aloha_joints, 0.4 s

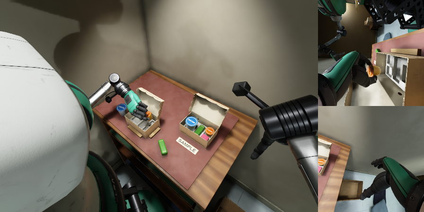R joints 84 37 -64 111 -126 96 -117, 510 -80 296, 0 0 -100, 100 0 0, 96, tips 15 -12 123, 21 106 124, 4 106 125, -13 107 122, -28 104 102. L joints -24 28 40 116 102 -95 -128, 311 337 102, 61 -33 -72, 32 94 -15, 20, tips 15 -22 124, 15 -70 125, 7 -44 66, -10 -41 59, -21 -41 53. Torso joints 288. Base. Camera 180 -144 687, 26 63 -73, 89 -45 -7
[-0.418, 0.494, 0.695, 2.017, 1.776, -1.665, -2.226, 0.20, 0.015, -0.022, 0.124, 0.015, -0.070, 0.125, 0.007, -0.044, 0.066, -0.010, -0.041, 0.059, -0.021, -0.041, 0.053, 1.464, 0.651, -1.121, 1.936, -2.206, 1.678, -2.043, 1.00, 0.015, -0.012, 0.123, 0.021, 0.106, 0.124, 0.004, 0.106, 0.125, -0.013, 0.107, 0.122, -0.028, 0.104, 0.102, 0.288, 0.000, 0.000, 0.000]

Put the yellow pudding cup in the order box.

[-0.406, 0.437, 0.624, 1.923, 1.717, -1.615, -2.387, 0.04, 0.017, -0.028, 0.123, 0.016, -0.064, 0.124, 0.007, -0.044, 0.065, -0.010, -0.042, 0.058, -0.021, -0.040, 0.053, 1.464, 0.651, -1.120, 1.937, -2.206, 1.678, -2.043, 1.00, 0.015, -0.012, 0.123, 0.021, 0.106, 0.124, 0.004, 0.106, 0.125, -0.013, 0.107, 0.122, -0.028, 0.104, 0.102, 0.288, 0.000, 0.000, 0.000]
